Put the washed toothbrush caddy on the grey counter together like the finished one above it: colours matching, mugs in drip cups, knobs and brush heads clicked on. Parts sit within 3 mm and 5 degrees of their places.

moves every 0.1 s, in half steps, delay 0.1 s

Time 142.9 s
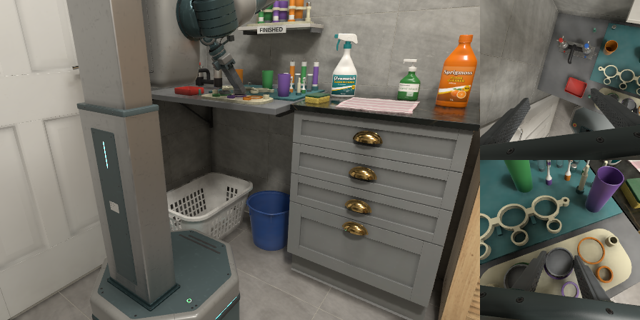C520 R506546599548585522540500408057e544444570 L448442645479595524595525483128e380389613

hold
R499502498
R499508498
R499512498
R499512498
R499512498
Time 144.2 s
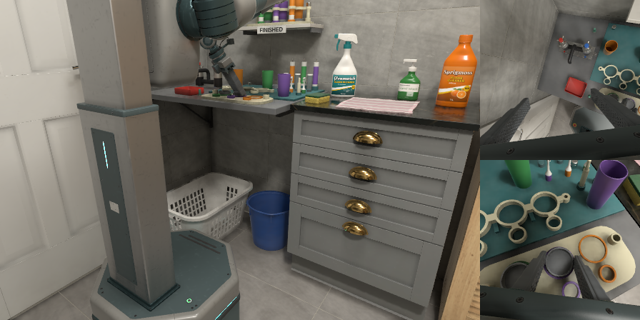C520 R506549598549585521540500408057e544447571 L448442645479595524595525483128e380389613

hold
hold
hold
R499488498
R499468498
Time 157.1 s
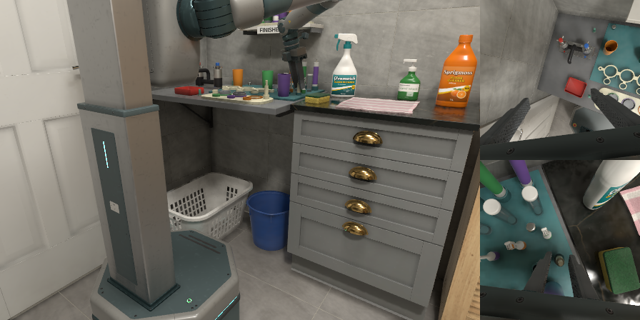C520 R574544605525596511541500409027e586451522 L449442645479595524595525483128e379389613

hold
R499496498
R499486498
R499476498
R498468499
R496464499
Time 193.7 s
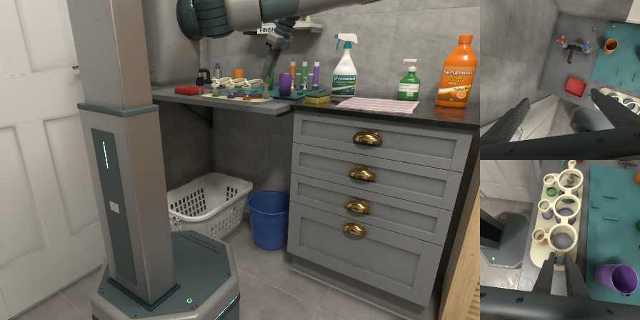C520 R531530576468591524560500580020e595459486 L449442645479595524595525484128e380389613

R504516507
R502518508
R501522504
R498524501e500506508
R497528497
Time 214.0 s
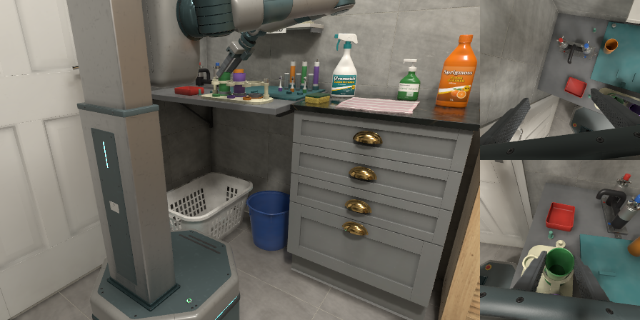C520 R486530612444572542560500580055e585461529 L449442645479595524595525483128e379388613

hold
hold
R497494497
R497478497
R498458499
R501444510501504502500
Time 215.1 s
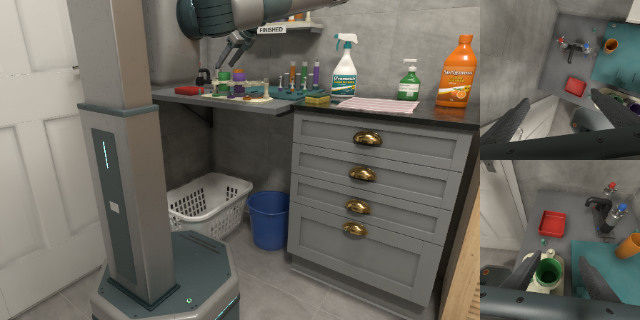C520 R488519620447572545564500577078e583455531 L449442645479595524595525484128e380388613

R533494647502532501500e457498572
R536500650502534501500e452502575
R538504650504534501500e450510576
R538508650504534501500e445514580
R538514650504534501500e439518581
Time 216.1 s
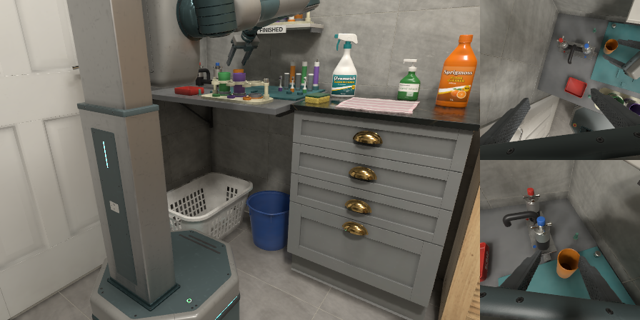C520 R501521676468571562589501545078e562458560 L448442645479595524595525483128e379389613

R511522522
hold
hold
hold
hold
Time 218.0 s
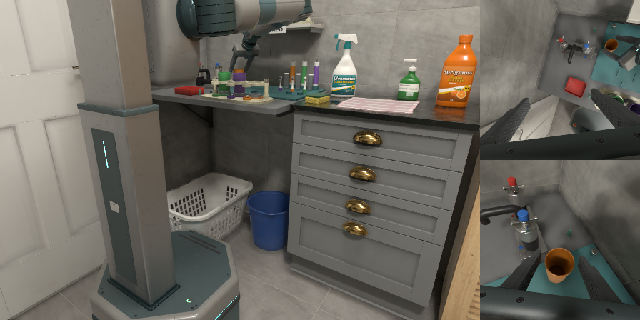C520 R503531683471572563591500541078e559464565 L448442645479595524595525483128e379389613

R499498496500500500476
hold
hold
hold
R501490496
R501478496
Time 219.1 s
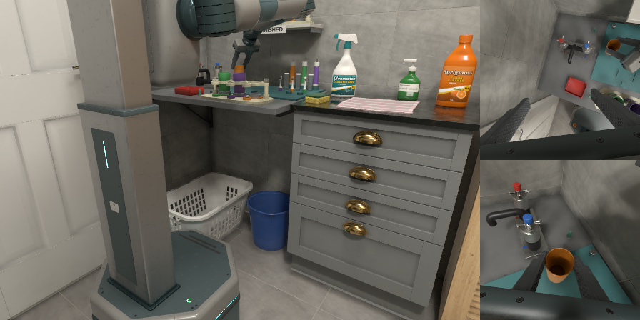C520 R504525679470572563590500543055e560461562 L448442645479595524595525483128e379389613

R526456381500484500500e572474413
R528460366500482500500e578478399
R529462357498480501500e576484393
R531466355498478499500e574494387
R533468354498478499500e569500385
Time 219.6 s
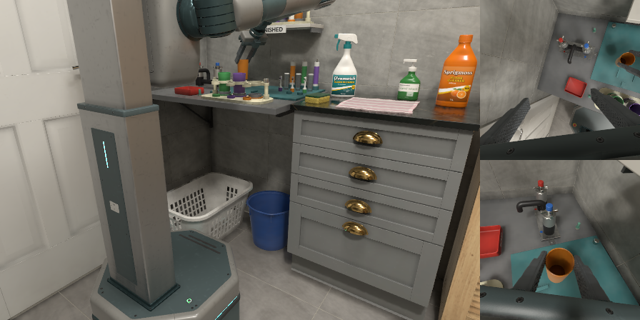C520 R509517656464572559585500553055e574455545 L449442645479595524595525483128e379389613

R533470354498478499500e562502383
R532472352496478499500
R532472352496476499500
R532472352498476499500
R530474351498476501500
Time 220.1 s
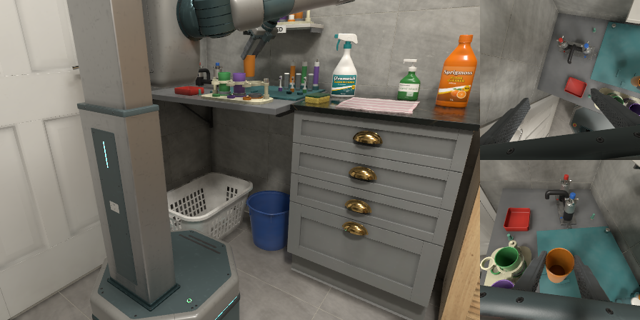C520 R516511628456573552576500564055e587455522 L449442645479595524595525483128e379389613

R525476350498476501500
R519480352498476501500e528520372
R511486359501476502500
R503496374501480504500
R494504393501482504500
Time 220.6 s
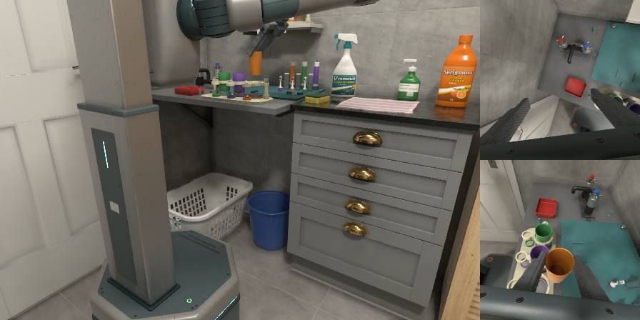C520 R521507599449573545566499575055e594459496 L449442645479595524595525483128e380389613

R492514421501486504500
R493526450
R494526475
R496518489
R496508495
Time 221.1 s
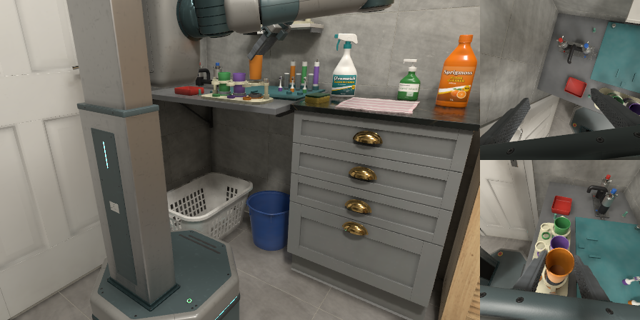C520 R520511587444572542560500580055e596464482 L449442645479595524595525484128e380389613

hold
hold
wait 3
R496498501
hold
R496498501
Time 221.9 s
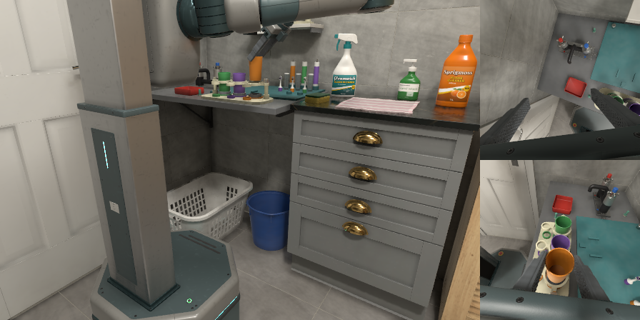C520 R520512586444572542560500580055e596465482 L449442645479595524595525483128e380389613

hold
hold
R498524501
R498548501
R498568499e503526503
R498570499
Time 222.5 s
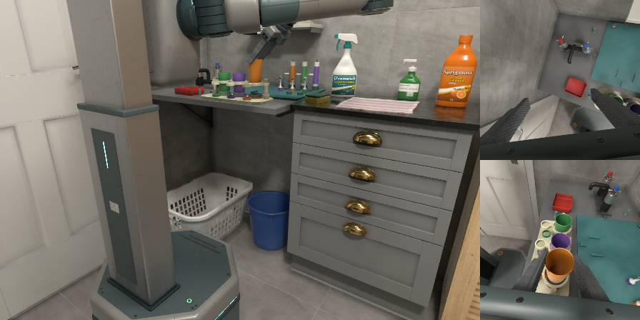C520 R520518587444572542560500580055e596468483 L449442645479595524595525484128e380389613

R498556499
R498536499
R498518499
hold
hold
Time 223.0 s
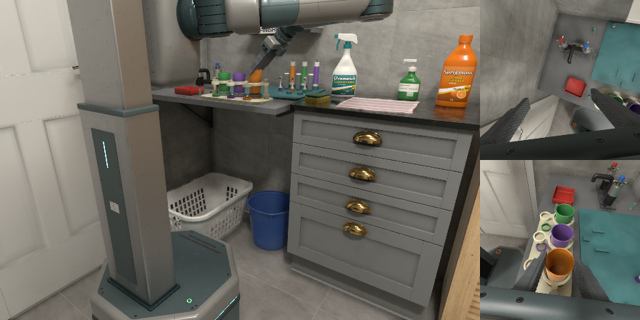C520 R520525587444572542560500580055e596470483 L449442645479595524595525484128e380389613

R498500499
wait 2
R498502499
R498508499501500498500
R498514499
R498516499
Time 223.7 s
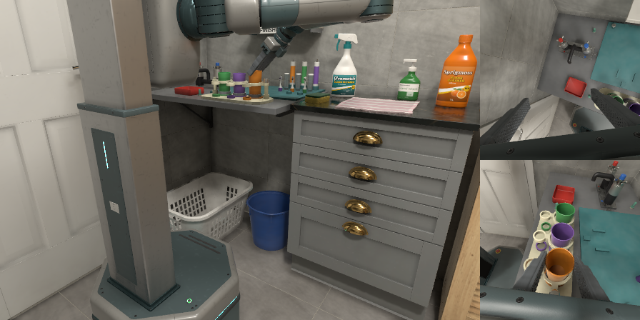C520 R520527587445572542560499580055e596471483 L449442645479595524595525484128e380389613

R498516499500500500500
R498514499
R500510500
hold
hold
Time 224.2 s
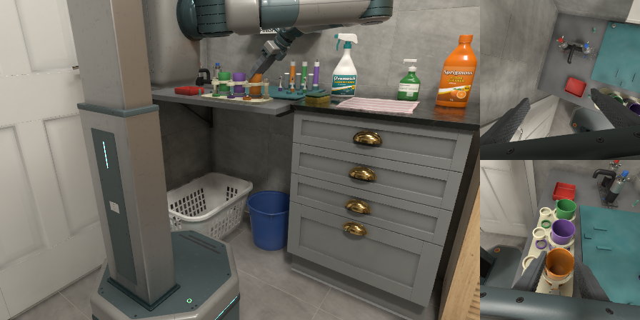C520 R520530587444572542560500580055e596472483 L449442645479595524595525484128e380389613

hold
hold
R498502499500500500516
hold
R498500499
hold
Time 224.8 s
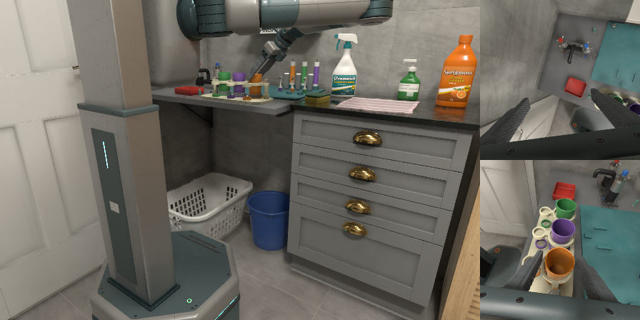C520 R520530587444572542560500580071e596473483 L449442645479595524595525483128e380389613

R498486499
R498468499
R497454505500502500500
R498448513500504500500
R497454539500512500500
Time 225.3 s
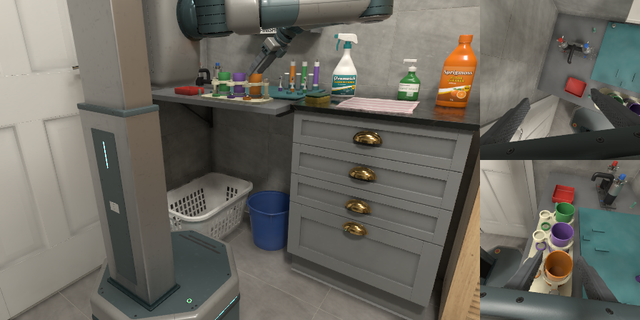C520 R520525587445572542561500579071e596470484 L449442645479595524595525484128e380389613

R496464570500520500500e495466560
R496480604500530500500e493464586
R495498627500538500500e487464609
R495512640500542500500e481468621
R495522646502544499500e475478629
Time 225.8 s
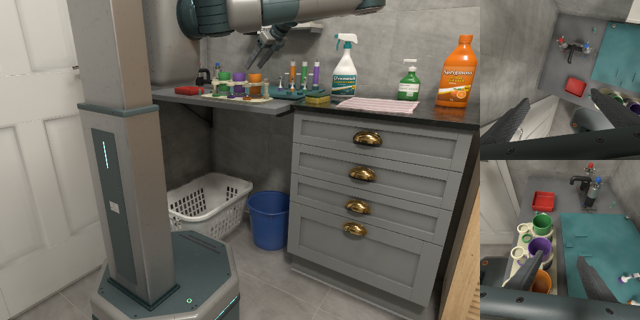C520 R520521604452572550573500568071e595465495 L449442645479595524595525484128e380388613

R495528646502546499500
R495534646502546499500
R494538644502546499500
R494540644502546499500
R494540644502548499500e443538635
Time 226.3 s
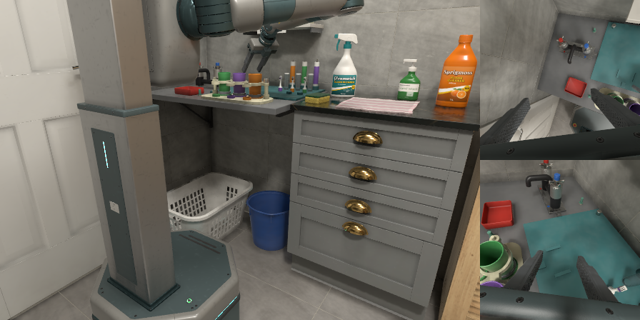C520 R519528635471572563591501541071e587464525 L449442645479595524595525483128e380388613

R496540644502548499500e437540630
R495542642501548498500e429544629
R495542642501546498500e420550627
R495542640501546498500e410548624
R497542639504546499500e400548623
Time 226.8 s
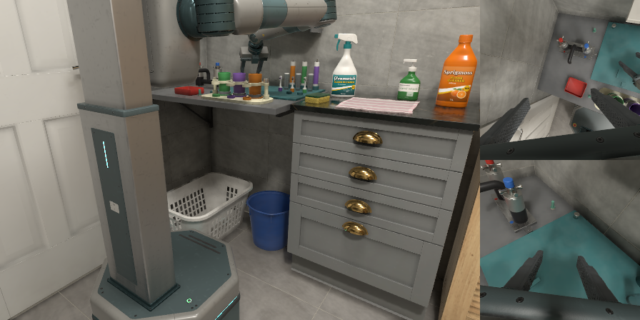C520 R518536661490573568599500514071e577470546 L449442645479595524595525483128e379389613

R499544639504546499500
R501542638502544499500
R502540635502542499500
R504540629502538499500
R507534613502530499500
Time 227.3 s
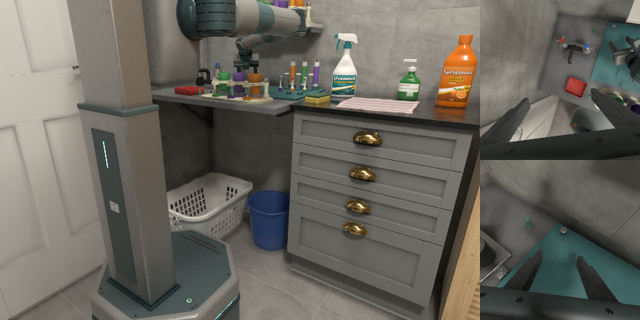C520 R518545692512572568598500483071e550481572 L448442645479595524595525483128e379389613

R511522591501520498500
R511512562
hold
R505500511502502499500
hold
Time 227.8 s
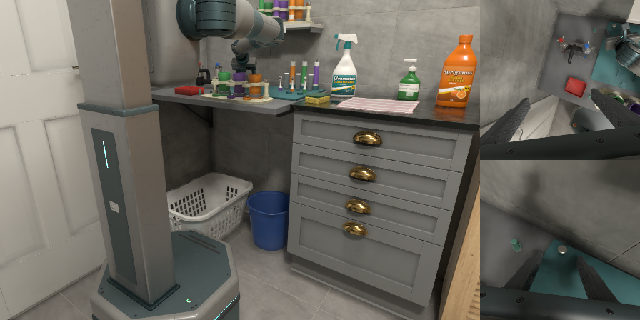C520 R519548704518572567597499474071e536485580 L448442645479595524595525483128e380389613

hold
hold
hold
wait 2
R503498495
hold
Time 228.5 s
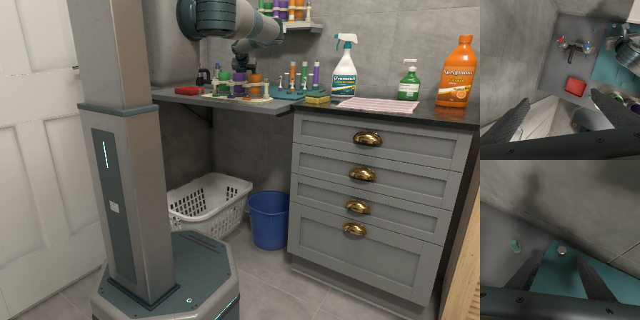C520 R519548705518572567597500474071e536485580 L448442645479595524595525483128e379389613

R503498495
hold
hold
R501498496500500500460
R501498496500500500460
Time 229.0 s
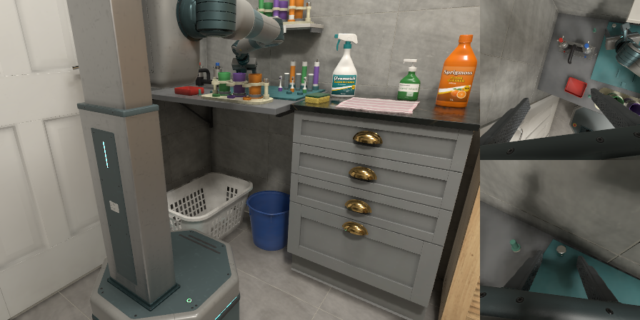C520 R519549704518572567597500474068e536485580 L448442645479595524595525483128e380389613

R501498498500500500476
hold
R501498504
R505498515
R508500527
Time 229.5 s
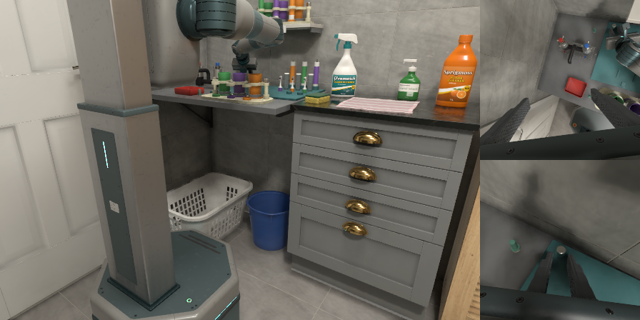C520 R520549705518572567597499474029e535486581 L448442645479595524595525483128e380389613

R511500534
R511500528
R505498517
hold
hold
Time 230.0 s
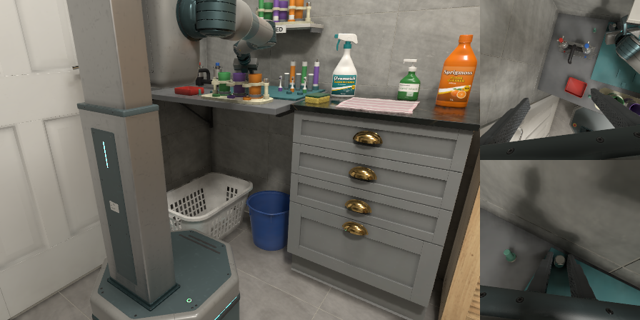C520 R521549711518572567597499474029e529487583 L448442645479595524595525483128e380389613

R501496498
hold
hold
R501496496500500500470
hold
R501496496
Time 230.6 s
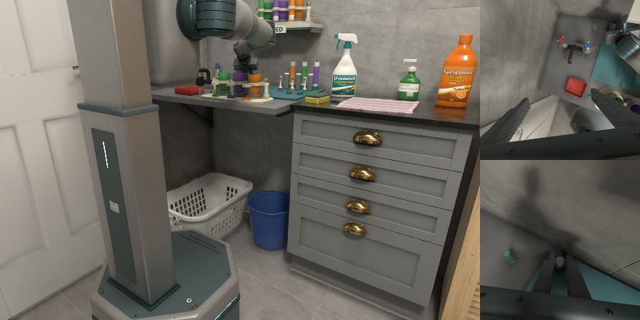C520 R521549711518572567597499474020e529487583 L448442645479595524595525483128e380389613

hold
R499488496502500501500
R498474494
R494468487506498500500
R489474476510492499500
R479482460513486496500e566488469
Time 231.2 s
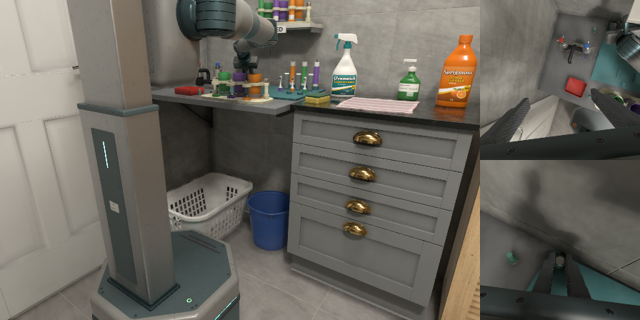C520 R521546710518571568597500475020e530486583 L448442645479595524595525483128e380389613

R472484444516480497500e582488460
R460478424514472498500
R447470401510464499500
R437462383506456500500
R432458372502452501500e600464425
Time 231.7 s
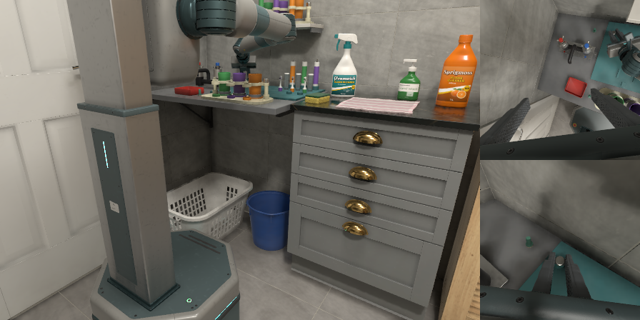C520 R514542698507564577600500491020e547483574 L448442645479595524595525483128e379388613

R430456367498450501500e590452426 Le506506500
R429456363496448501500e577446430
R429456363494448500500e565438434
R429458363494448500500e556432437
R429458363491448499500
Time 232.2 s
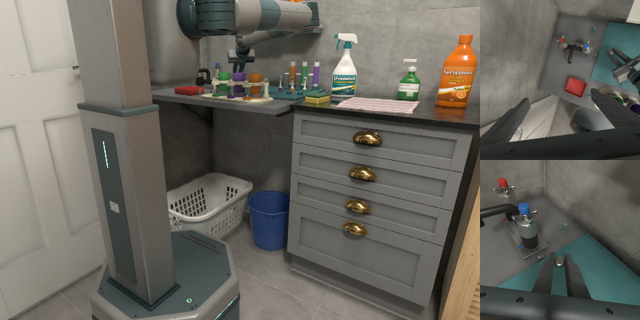C520 R499533669480564574596500527020e568472557 L448442645479595524595525483128e379388613

R431458362491446499500
R431460362491446497500e532424446
R431462362493446496500e523422451
R431466362493448496500e514426458
R432470362493448496500e511434461
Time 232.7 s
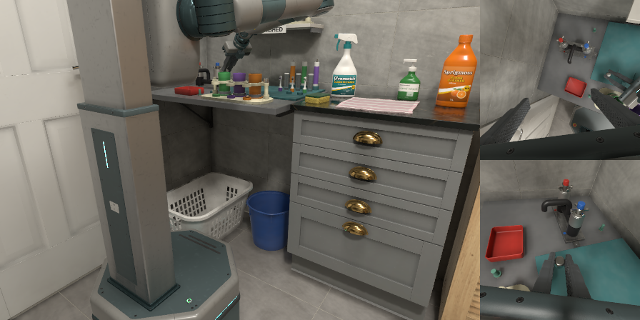C520 R487526645459568561583499556020e573461548 L449442645479595524595525483128e379388613

R437480369493452496500
R445492383494456495500
R455508409495466497500
R470522438498476499500
R483526465
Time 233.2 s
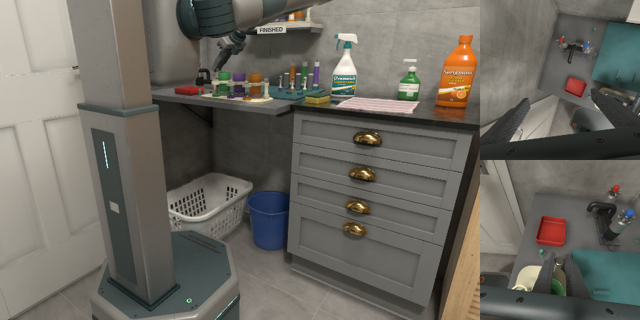C520 R476524623446571545563500577020e576452542 L449442645479595524595525483128e380388613

hold
R496508493
hold
hold
hold
hold
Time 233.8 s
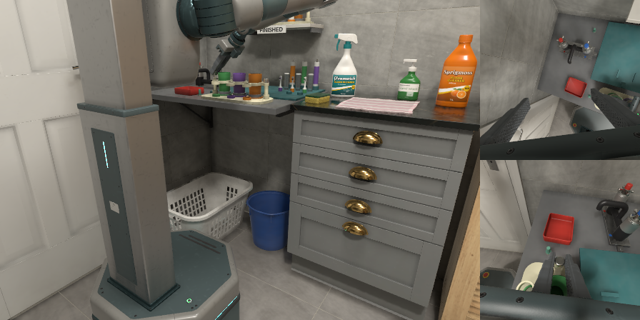C520 R475527620444572542560500580020e577455542 L449442645479595524595525483128e380388613

hold
hold
R498500499
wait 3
R499502498
R499506498499500498500
R499512498e494502508
R499516498e496504507
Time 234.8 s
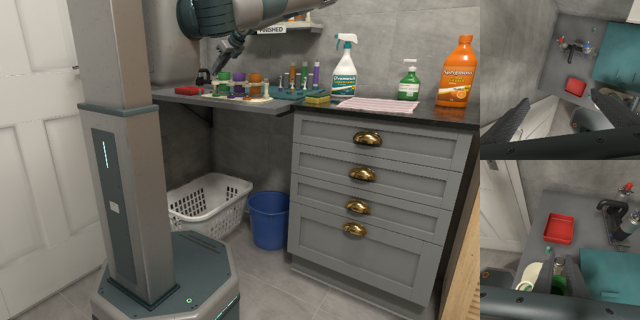C520 R475528620444572542560500580020e576455542 L449442645479595524595525483128e380388613

R499516498
R499516498
R499518498
R499522498
R499524498
